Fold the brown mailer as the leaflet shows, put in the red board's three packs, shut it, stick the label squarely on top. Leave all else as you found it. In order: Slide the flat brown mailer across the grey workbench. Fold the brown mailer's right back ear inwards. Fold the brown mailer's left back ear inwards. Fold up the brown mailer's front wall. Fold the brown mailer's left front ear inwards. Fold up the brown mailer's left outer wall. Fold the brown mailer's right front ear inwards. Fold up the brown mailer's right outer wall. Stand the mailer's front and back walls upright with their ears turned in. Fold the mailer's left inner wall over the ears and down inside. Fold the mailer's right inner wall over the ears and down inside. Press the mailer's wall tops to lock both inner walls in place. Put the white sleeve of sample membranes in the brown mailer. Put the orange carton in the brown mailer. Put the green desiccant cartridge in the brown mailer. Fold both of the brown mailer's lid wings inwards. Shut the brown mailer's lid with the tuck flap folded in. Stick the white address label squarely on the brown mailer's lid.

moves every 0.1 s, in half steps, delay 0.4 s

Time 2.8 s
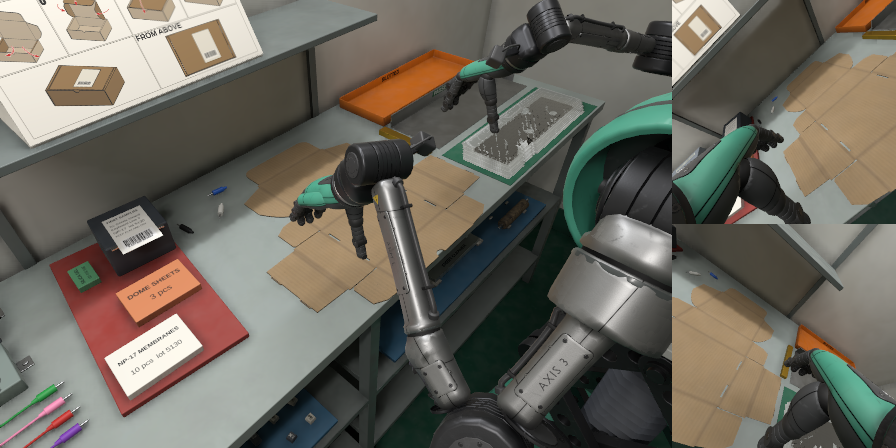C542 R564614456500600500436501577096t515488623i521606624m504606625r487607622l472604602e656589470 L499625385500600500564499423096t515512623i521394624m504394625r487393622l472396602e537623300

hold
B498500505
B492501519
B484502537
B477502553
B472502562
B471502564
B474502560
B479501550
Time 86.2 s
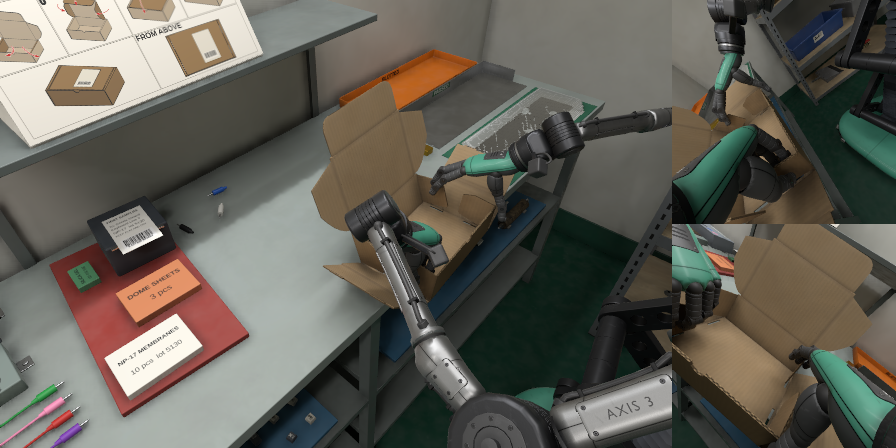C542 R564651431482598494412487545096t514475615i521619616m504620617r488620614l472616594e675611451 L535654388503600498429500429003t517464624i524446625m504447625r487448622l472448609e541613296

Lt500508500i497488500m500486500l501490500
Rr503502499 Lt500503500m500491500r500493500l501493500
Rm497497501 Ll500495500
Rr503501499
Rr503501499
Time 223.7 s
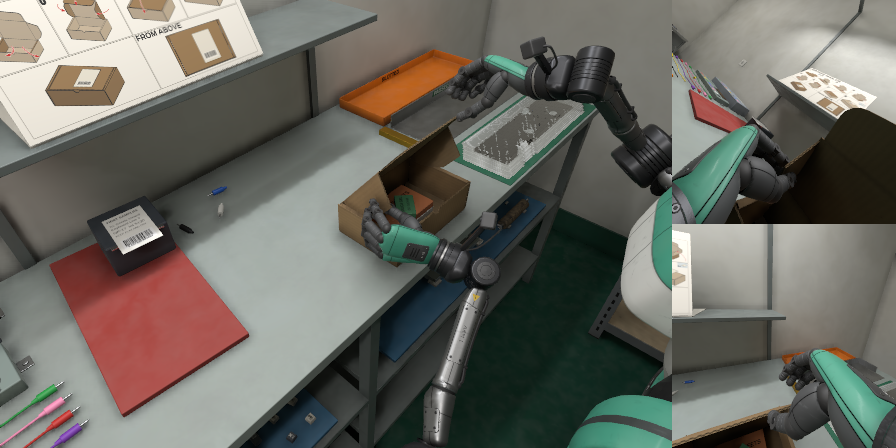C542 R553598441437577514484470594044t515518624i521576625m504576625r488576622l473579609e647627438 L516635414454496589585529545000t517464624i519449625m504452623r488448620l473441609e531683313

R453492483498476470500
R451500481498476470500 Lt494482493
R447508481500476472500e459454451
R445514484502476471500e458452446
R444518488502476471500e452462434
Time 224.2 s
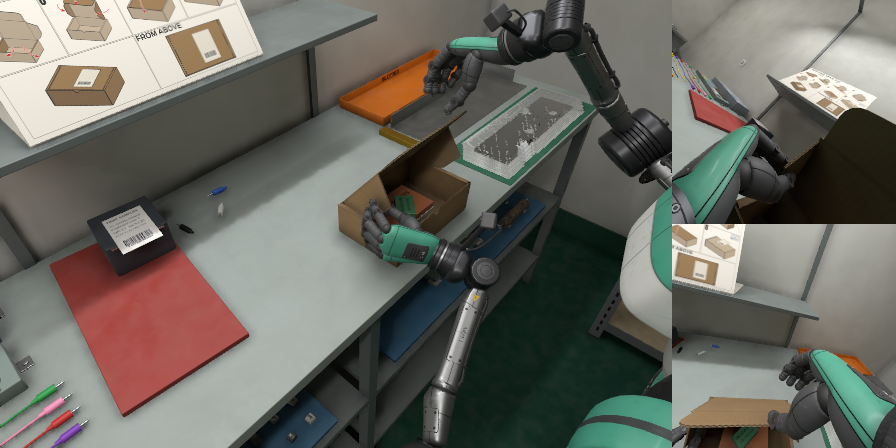C542 R543593436461592498456483588044t515518624i521576625m504576625r488576622l473579609e633614430 L516635414454496589584529545000t516464624i519449625m505452623r488448620l473441609e531683313

R446524490502478473500
R452526491503480479500
R458528492503482481500
R471528492504486485500 Lt493482493
R488528486504492489500e494498489
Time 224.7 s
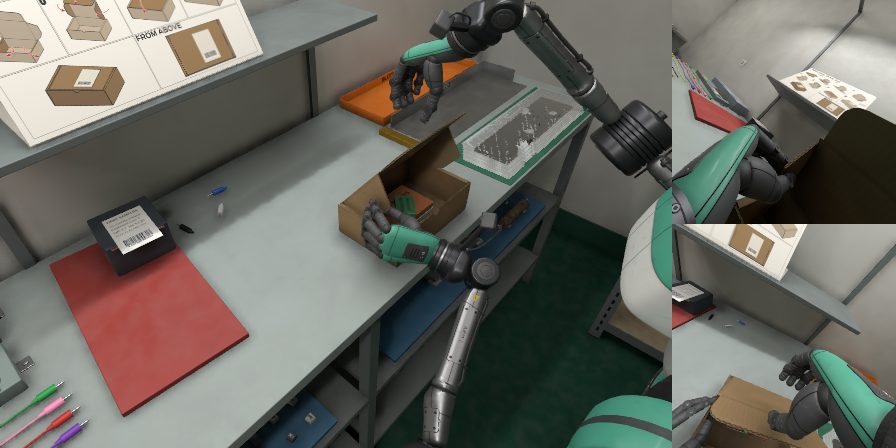C542 R530597431489599492434499575044t515518624i521576625m504576625r488576622l473579609e620603415 L516635414454496589584529545000t516464624i519449625m505452623r488448620l473441609e531683313

R500524488503496493500
R505514495
hold
hold
Lm499500500
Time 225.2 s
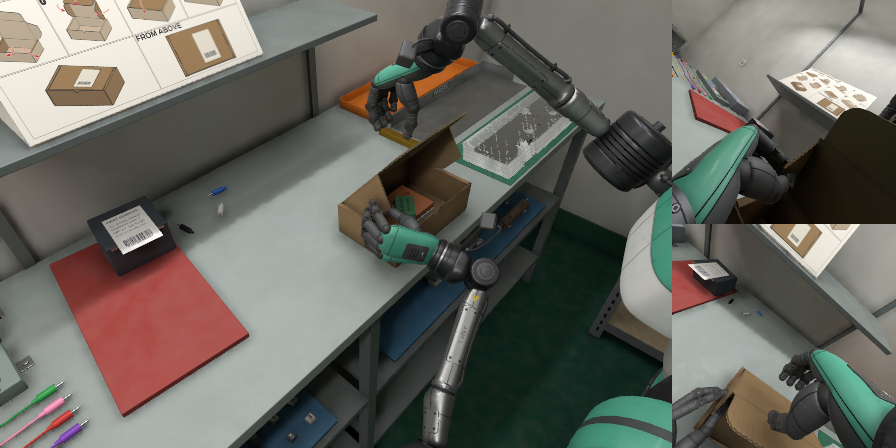C542 R523604427505600495425507566044t515518624i521576625m504576625r488576622l473579609e610599400 L516635413454496589585528545000t515464624i519449625m505452623r488448620l473441609e531683313

hold
R498502500
R496502501
hold
hold
hold
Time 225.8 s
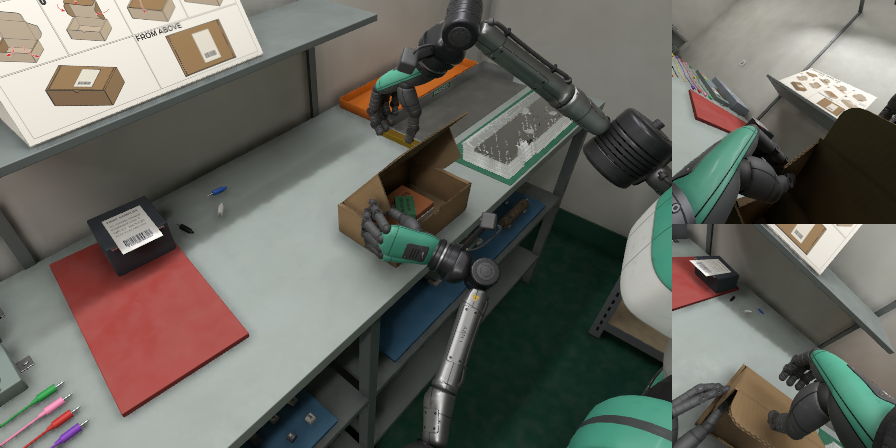C542 R524605427505600495425507566044t515518624i521576625m504576625r488576622l473579609e611600403 L516635413454496589585529545000t515464624i519449625m504451623r488448620l473441609e531683312

Lt496490496i501510496
Lt500499500i500501500
Lt500501500i499499500m500499500r500499500l500499500
Lt499501500i499499500m500498500r500498500l500498500
Lt499502499i499496500m500497500r500497500l500497500
Lt499502500m500497500r500497500l500497500
Lt499508500i500487500m500489501r500491501l500492500
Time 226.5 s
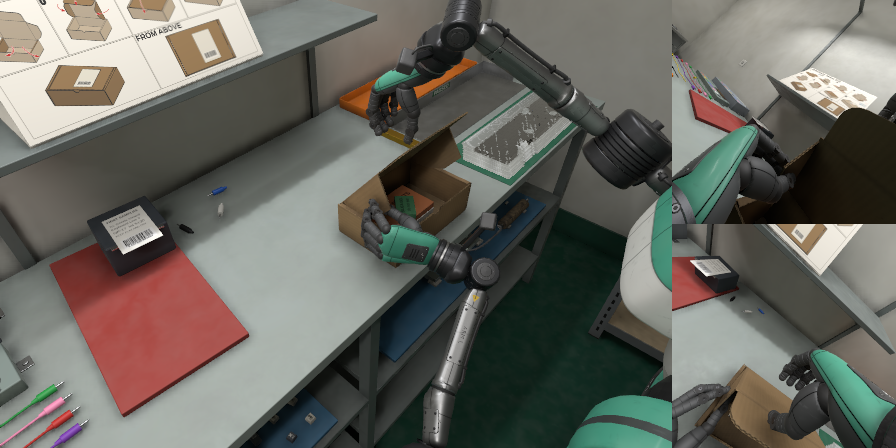C542 R524605427505600495425507566044t515518624i521576625m504576625r488576622l473579609e611600402 L516635413454497589585528545000t516464624i520449626m504451623r488448620l473441609e531683312

Lt500512501i501486500m500485502r500491501l500490500
Rt501499500 Lt500509500i502489499m500487501r500490501l500491500
Lt500503500m500491501r500491501l500496500
Li502498500
Ll500501500
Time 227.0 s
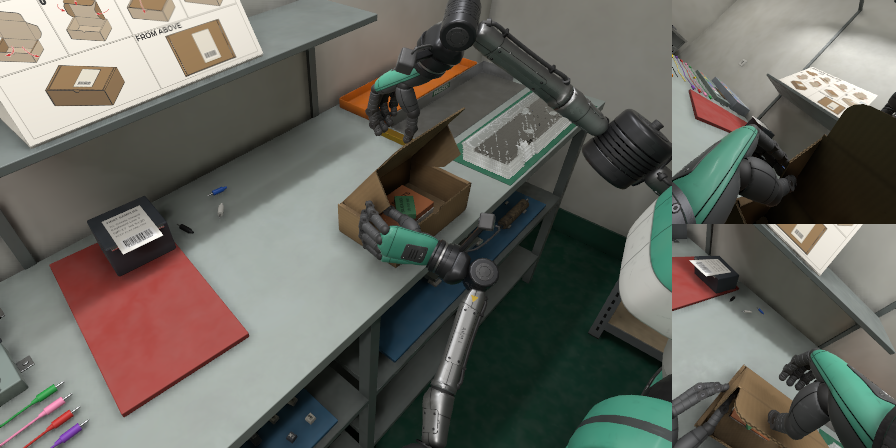C542 R523605427505600495425507566044t515518624i521576625m504576625r488576622l473579609e611599402 L515636414454497589585529545010t515469624i518442626m504445623r488443620l473435609e531683312

R502502500 L507500491
R506504497500502500500 L519500477e496502484
R510506497 L529502465e497504478
R511508494500504500500e520500525 L533502461e499508478
R511510494500504500500e520498523 L525502466495502495500
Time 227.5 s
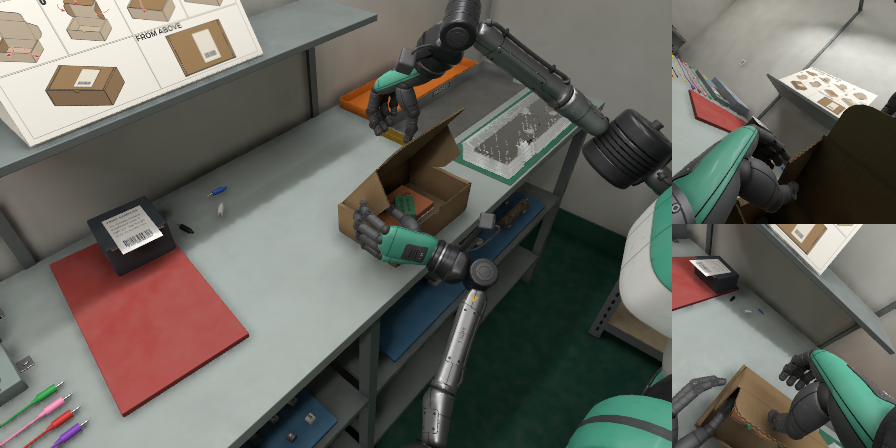C542 R523605427505600495425507566044t515518624i521576625m504576625r488576622l473579609e611599402 L515636414454497589585529545031t515477624i521430625m504431625r488430622l473427609e531683312

R512510496500504500500t499498500 L509498476484508486500
R512508496500504500500 L496496484475512479500
R512508496500504500500 L494494487472514478500
R510506497 L494494487472514476500
Rt498497501 L494494489472514476500e487482510
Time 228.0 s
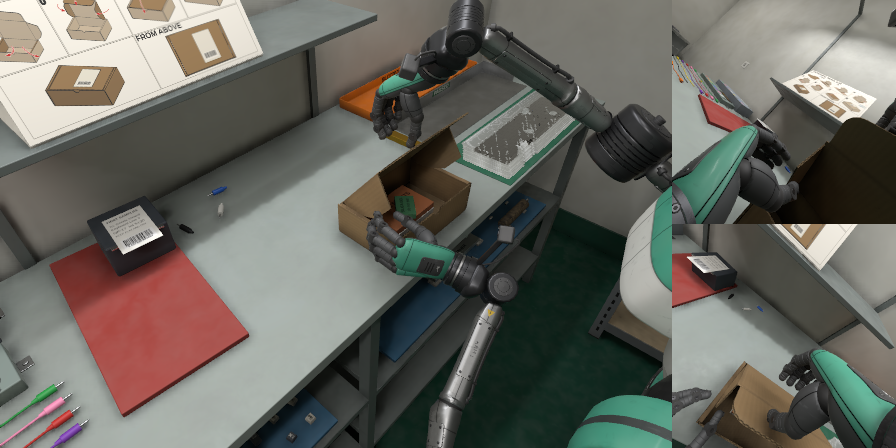C542 R526607426505600495427507568043t516518624i521576625m504576625r488576622l473579609e614600408 L522637406455499589585528544031t515476624i521430626m504431625r488430622l472428609e531684308

L494494489472514476500
L492494489472512476500
Rt498498500 L492494489472512476500
Rt498498500 L493496491471514478500
L493496491472516478500
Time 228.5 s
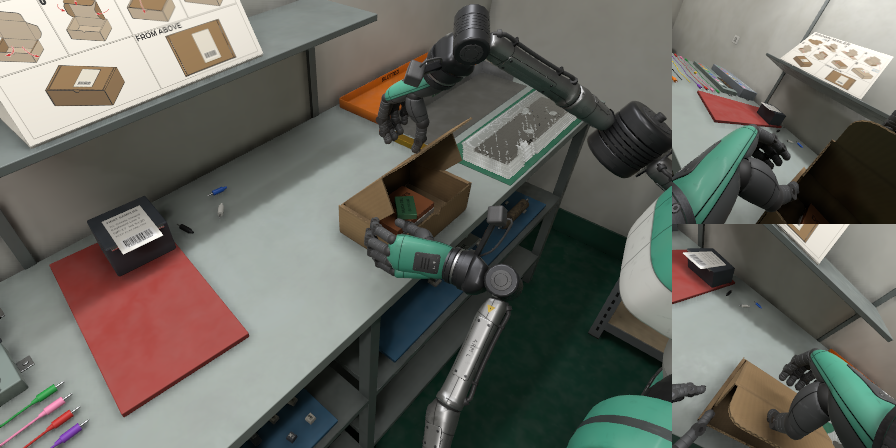C542 R528609425505600495429507570043t516518624i521576625m504576625r488576622l473579609e617601411 L521637402469529590595518527031t515476624i521430626m504430625r488430622l472428609e529682308

L491496495474520477500
L490498501479524481500e492480511
L487502508484530486500
L486506512490534489500
L486506518497538494500
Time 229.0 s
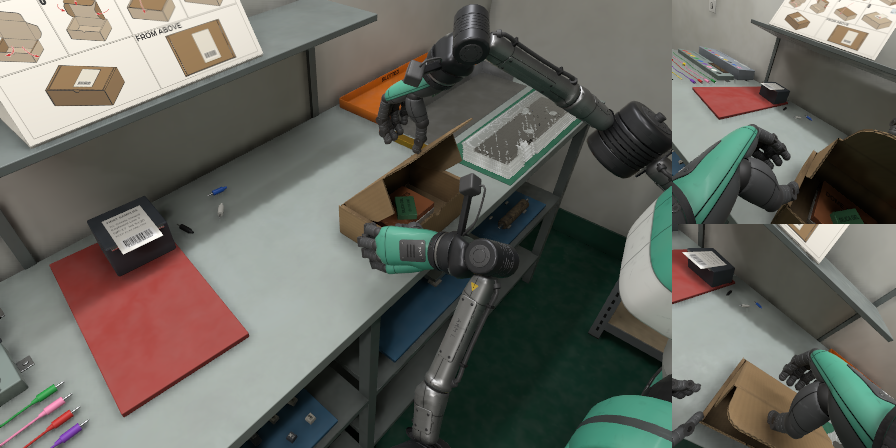C542 R528609425505600495429507570044t515517625i521576625m504576625r488576622l473579609e617601411 L520637399489556582599502512031t515476624i521430626m504430625r488430622l472428609e527677314

L487506522501538496500
Rt500498499 L485508524504538497500
L488510528504536497500
L489512536504532497500
Rt500499500 L493510533504524497500
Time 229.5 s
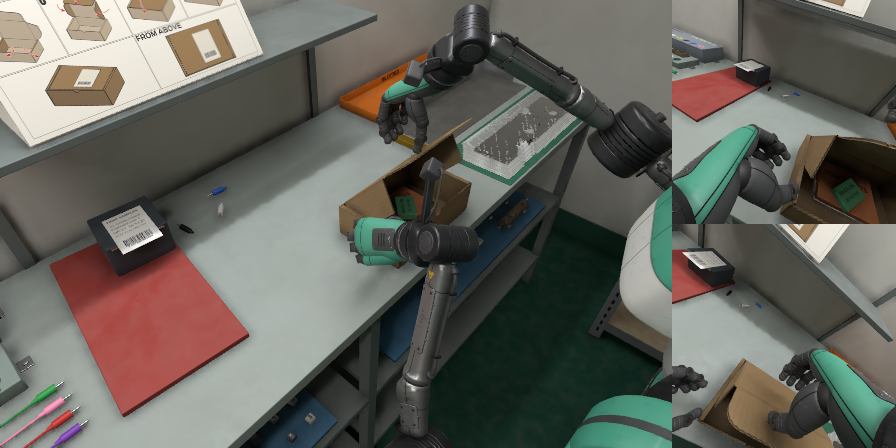C542 R528609425505600495429507570044t514517625i521576625m504576625r488576622l473579609e617601411 L518638401519566573598490483031t515476624i521430626m504430625r488430622l472428609e526675314

hold
L501500504502502500500
Rt501500500
L500500498500500500500
Rt501500501
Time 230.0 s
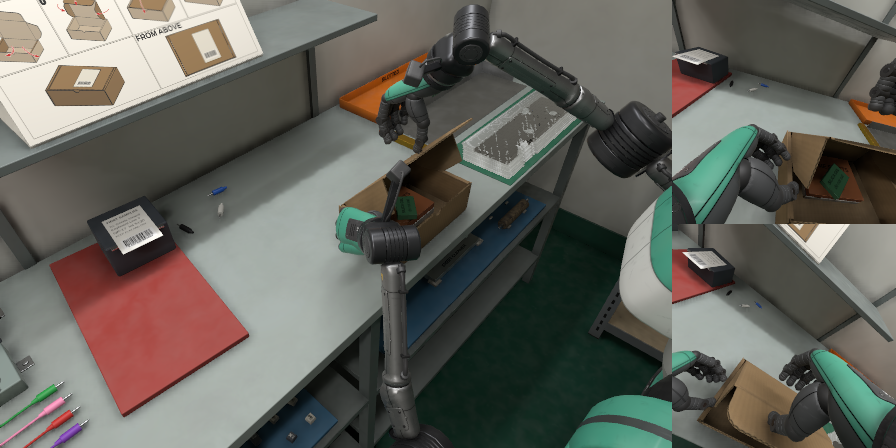C542 R528609426505600495429507570045t514516624i521576625m504576625r488576622l473579609e617601411 L516641409543563565588488454031t515476624i521430626m504430625r488430622l472428609e527676315

Rt501501501
hold
hold
R502498498
hold
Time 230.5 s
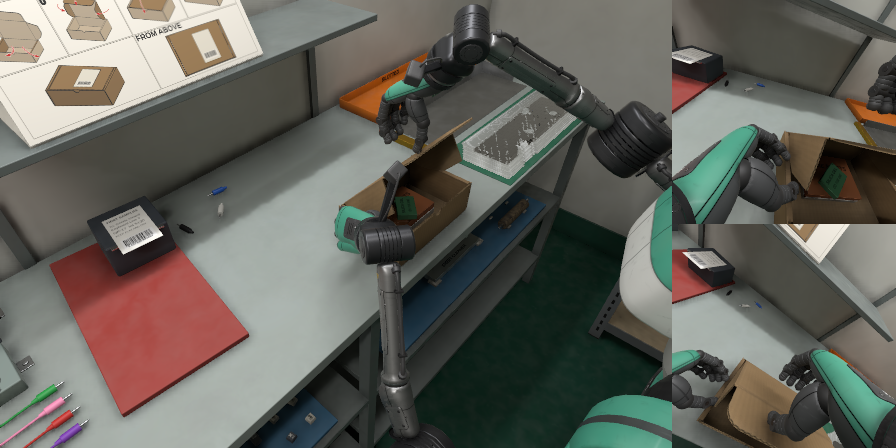C542 R528609426505600495429507570045t515517624i521576625m504576625r488576622l473579609e617601411 L515641410544563565587488453031t515476624i521430626m504430625r488430622l472428609e527676315

Rt500499500
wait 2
L508502503498488500500
L515506504498476502500
Rt500498500 L517508504498472502500
L515510504498474502500
L510510503498478502500
R502502498 L507512503498482502500
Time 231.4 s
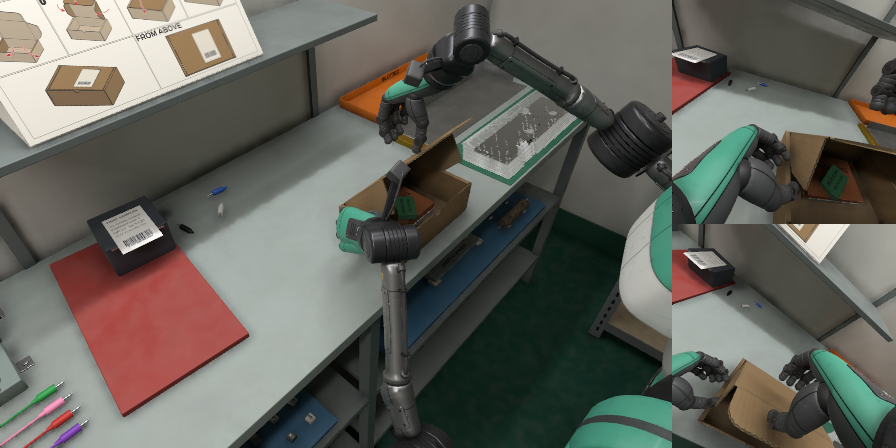C542 R528609425505600495429507570043t515518625i521576625m504576625r488576622l473579609e617601412 L516641410540563567590488458031t515476624i521430626m504430625r488430622l472428609e527676315

R509510491t499498499 L505514503498486502500
R518518483500498500500 L504514501498488500500
R519524481t499497500 L504514501i499499500
R519526481500498500500
R518528483500498500500t500496501
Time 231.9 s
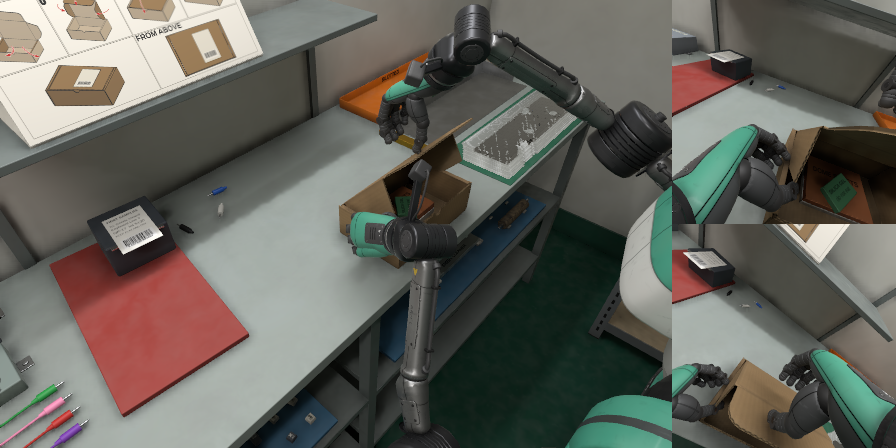C542 R528609425505600495429507570043t515518624i521576625m504576625r488576622l473579609e617601412 L518644411523565573597490478031t515476624i522431625m504430625r488430622l472428609e529677317

R516528486500498502500t500495501 L500512502496500499500
R512532488505498505500t500493501
R508536489509500509500 L499512504t505497500i497501500
R505536493516500516500t499491501 Li497500500r500501500l500502500
R502536498521500521500 Lt507492499i497502500m500501500r500505500l500505500
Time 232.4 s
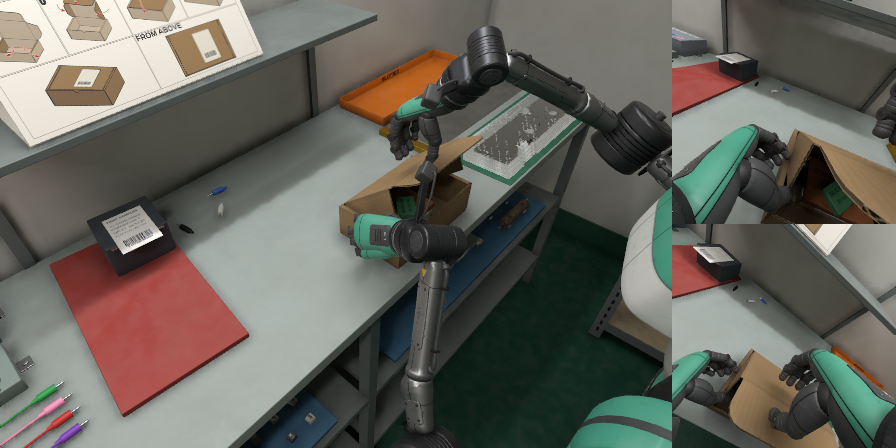C542 R533615420504600495427506569040t515521624i521576625m504576625r488576622l473579609e622605419 L519644411519564574598491482033t512478624i523430625m504430625r488430622l472428609e529678317

R498536502522500523500t500490501e534518527 L499510504495500495500t507487498i498505499m500502499
R493536505522500523500 Lt507485497i498507499m501503499
R491530509522500523500 Lt506487498m501504499
R489524510524500523500 Lt504491499
R493518507526500525500t501506500i500498500m500499500r500496500l500495500 L499510504t504498500i497503499m500501500
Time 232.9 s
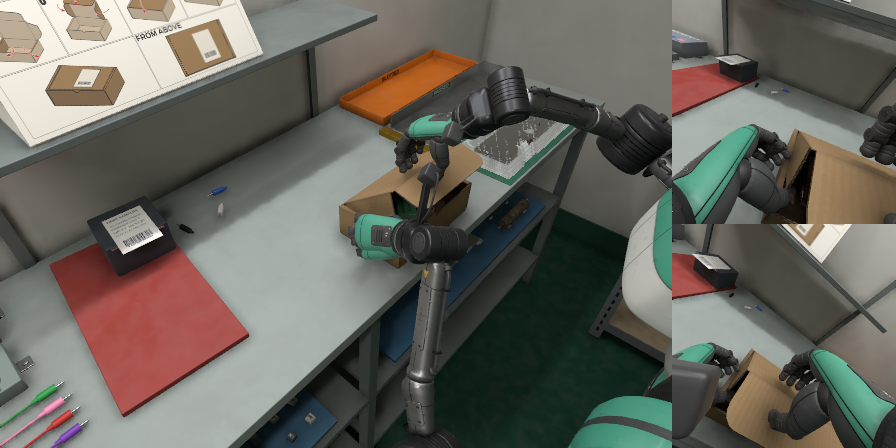C542 R535622419491599508428488568044t515517624i521576625m504576625r488576622l473579609e629611427 L519644411518564574598493482034t510478624i523429625m504430625r488433622l472431609e529678316

R494510503526500528500t501509499i500496500r500495500 Lt503500500
R496508503527500530500m500498500
R497506505526500527500m500499500r500499500e518510510 L499510504495504497500t502501501i498501500
R496504503517500518500r500498499 L496512501497516494500t502502501m500499500
R496502503507500507500 L492512499499530494500t502502501
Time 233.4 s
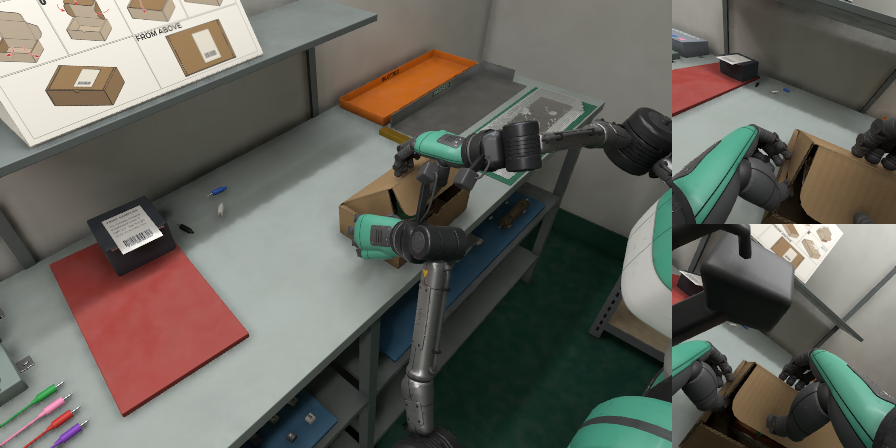C542 R533627420470591528434459562047t514514624i521576625m504576625r488574622l472576609e636615432 L519645411518564574598492483024t512470623i523430625m504431625r488435622l472433609e529678317

Rr500499500 L488512500499538494500r500495500l500495500
Rt501502500i500499500 L488512500499540494500
Rt501501500i500501500 L490514499501542494500t500503501i498500501m500500501
Rt501500501m500501500 L490514499501542494500
Rt501499500i500501500 L490514499499540494500
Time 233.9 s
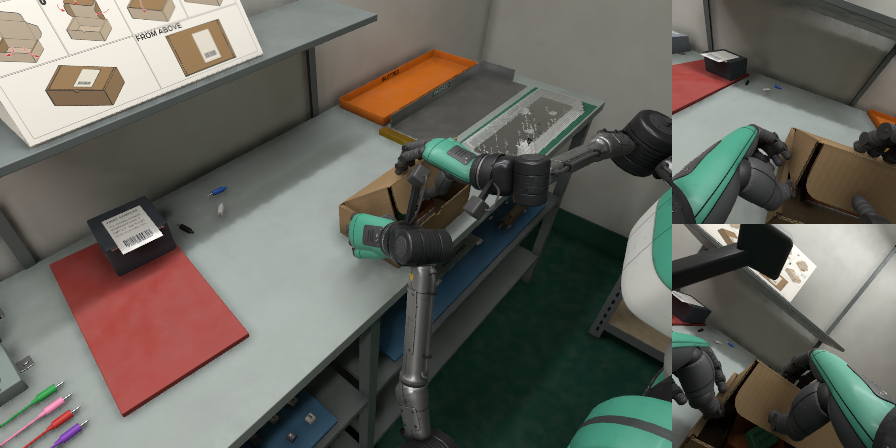C542 R533627421456580541442440555042t514518624i521574625m504575625r488573621l472574609e640617434 L518644410530563571595491469027t515473624i523431625m504431625r488435622l472433609e529679315

Ri500501500 L492514499499538496500t498501500
Rt501499500 L494514501499524496500i497500500
Lt496501500i497500500
Rt501501500 L500514502496504499500
Rt501502500i500499500 Li497500500
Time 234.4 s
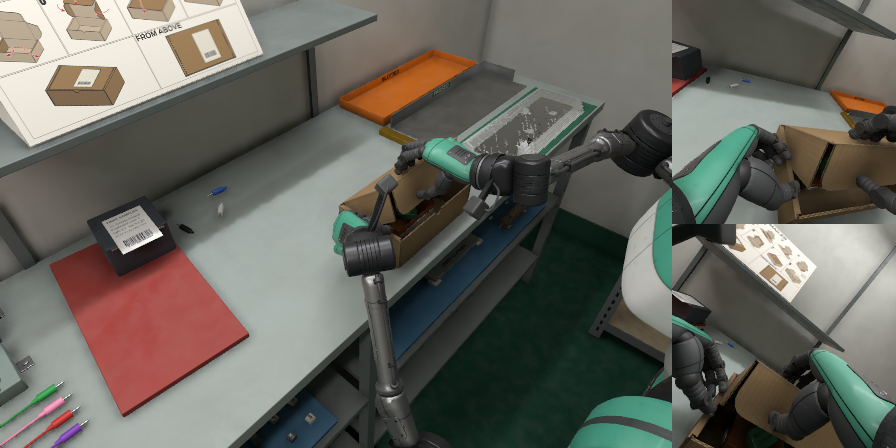C542 R533627421456580541442440555044t514517624i521575625m504576625r488573622l472574609e640617434 L516644409555560558577489438030t517476625i523430626m504431625r488430622l472428609e528678313

Rt501503500
R497504505 L500514502496500499500t499500499i497501499
R499514504503500504500t501502500 Li497501499
R498524502505502505500t501501500
R500530500509502509500t501500500i500501500 Li497502500
R504530497512500510500t501499501
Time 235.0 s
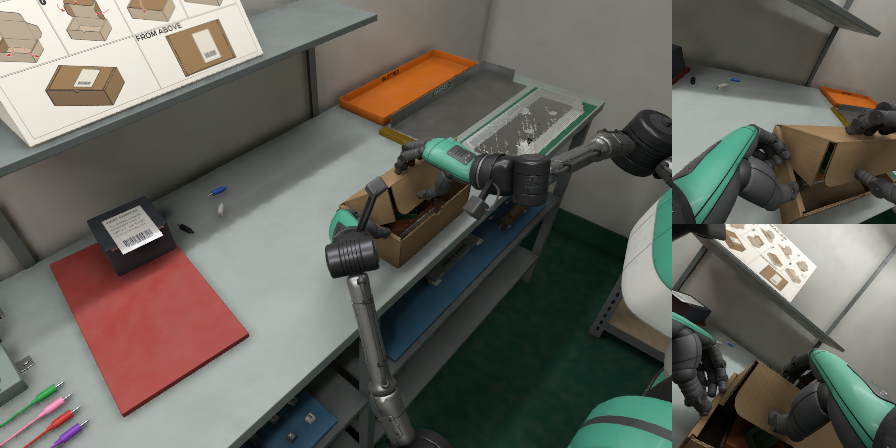C542 R533627421456580541442440555044t514517624i521575625m504576625r488573622l472574609e640617434 L516644409560559554572489432031t515476625i522430626m504431625r488430622l472428609e527677313

R504532497510500511500t501498501 Li497503500
R502530498507500507500e503512504 Lt501500501
R498522500e502502502
Rt500501500
Rt501502500i500499500 Li497503500
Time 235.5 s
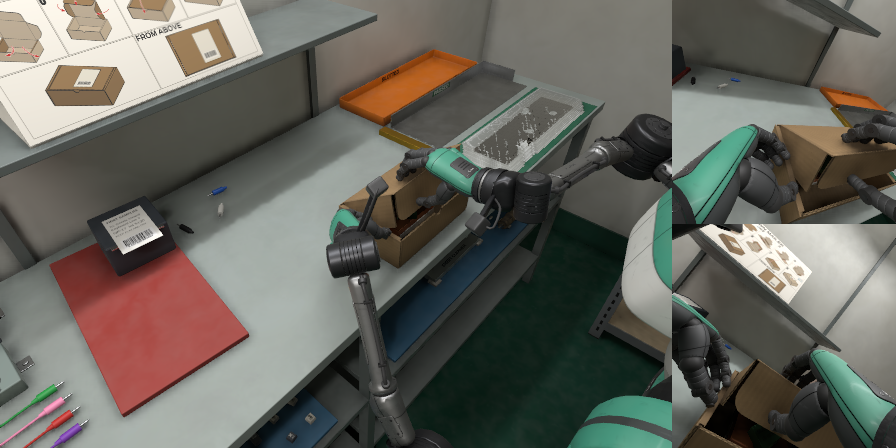C542 R534632420452575545446434551044t515517624i521575625m504576625r488573622l472574609e641620435 L516644409559559554573490432031t514476624i521429625m504431625r488430622l472428609e527677313

Rt501503500
hold
R495510505493500495500 Li497504499
R495516505488500488500
R496518503486500486500t500501500
R496516503486500486500i499500500
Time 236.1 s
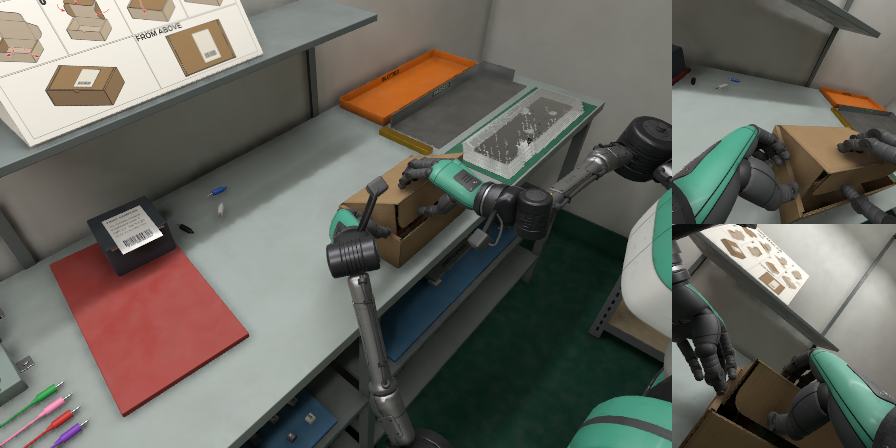C542 R534635419449572547448431549045t515516624i521575625m504576625r488573622l472574609e641622435 L516644409559559555573490432031t515476625i521430626m504431625r488430622l472428609e527677313

R496512503490502489500t501504499r500499500 Lm500499500
Rt501509499i500498500m500499500
Rt501510499 Li498505499
R495506505t501510499i500496499m500498500l500499500
hold
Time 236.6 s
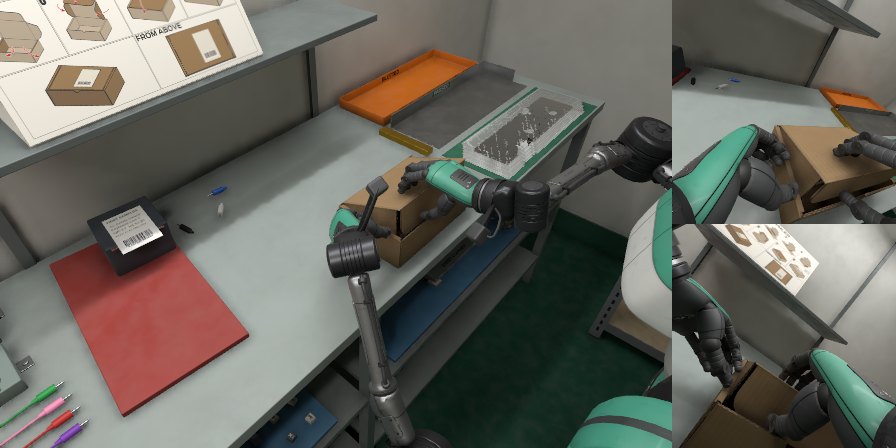C542 R535638419456580541442440555048t514513625i521576625m504576625r488573622l472574609e641622435 L516644409559559555573490432031t515476625i521430626m504431625r488430622l472428609e527677313

Ri500497500
hold
R497504505498500498500t500506500i500498500
R500500500493500495500t500502500i500499500m500499500
R506494497488500490500t500499500i500500499m500501500r500501500l500501500
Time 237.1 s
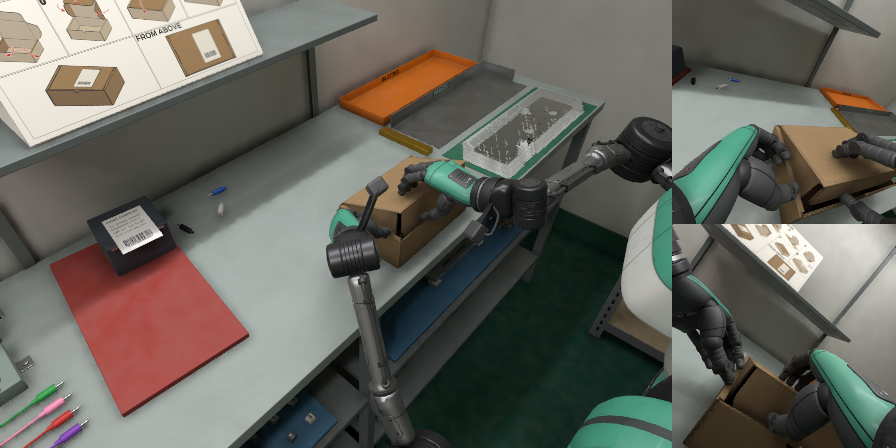C542 R535638419458581540441442556046t515515624i521575625m504576625r488573622l472573609e640622435 L516644409559559555573490432031t515476625i521430626m504430625r488430622l472428609e527677313

R509492493486500486500t500499500i500501500m500501500r500501500l500502500 Li498505499
R512494488486500486500t500498500i500502500m500502500r500502500l500503500 Li497505498
R514502486488500486500t500497500i500502500m500502500r500503500l500503500e502486498
R516510484490500487500t500494500i500505500m500505500r500507500l500507500 Lt500499499
R514518484493500493500t500492500i500510500m500509500r500510500l500514500 Li498505499
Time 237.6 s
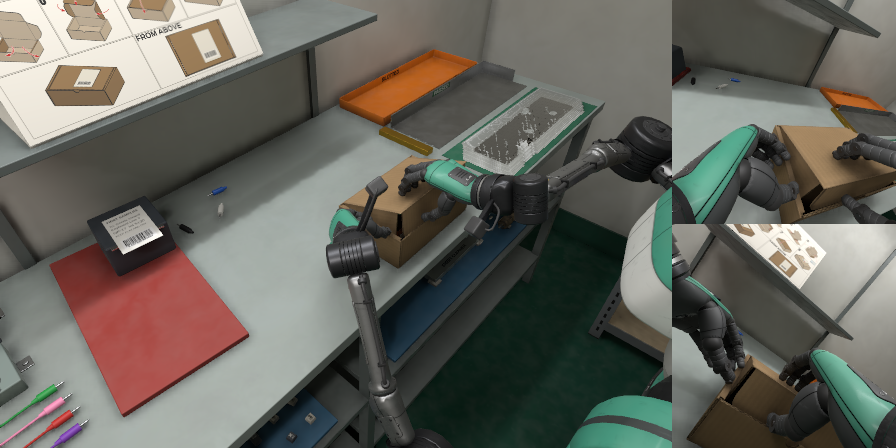C542 R535638418461585536439447558048t515514624i521576625m504577625r487574622l472573609e640621435 L516644409559559555573490432031t515476625i521430625m504430625r488430622l472428609e527677313

R512526486t500494500i500509500m500508499r500513499
R509532491i500506500r500506499
R505534493 Lt500501500i498505500m501500500
R504524497r500499500
R500512500i500499500m500497500 Lm500501500
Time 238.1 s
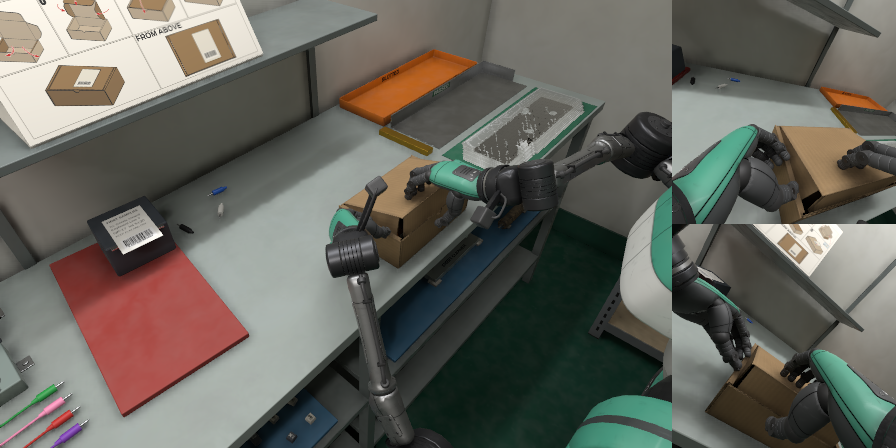C542 R540639414470591528434459563063t514508624i521586625m504587626r487583622l472584610e640619434 L516644409560559554573489432030t515476624i521431625m504430625r488430622l472428609e527677314

R498504500500500498500i500498500m500496500
Ri500497500m500495501 Li498504499
Ri500496500m500494501
R498506502m500493500 Lm500499500
R500512500i500497500m500493500
